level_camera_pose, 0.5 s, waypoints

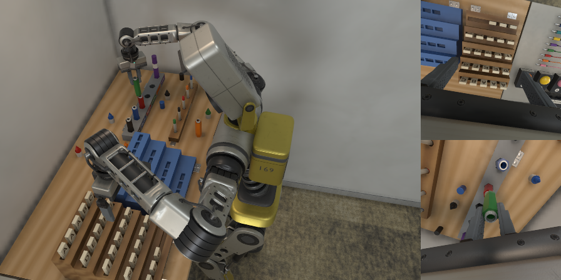R -322 965 1213, 0 100 0, -88 0 -47, 23. L -238 798 513, 0 100 0, -26 0 -97, 110. Base. Camera 1159, 0 74 67, 100 0 0
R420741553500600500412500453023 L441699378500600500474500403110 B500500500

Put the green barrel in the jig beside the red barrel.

R424756572500600500406500467013
